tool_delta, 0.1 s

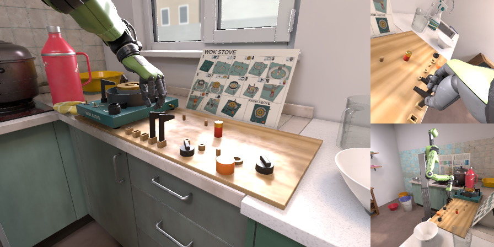R -98 165 613, 1 100 0, 84 -1 -55, 18, tips 16 30 124, 23 63 125, 7 64 125, -10 40 66. Base. Camera 1097, -1 35 94, 100 2 0

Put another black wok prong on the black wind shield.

R497498503501499499501t500500500i500500500m500500500r500501499 B500500500
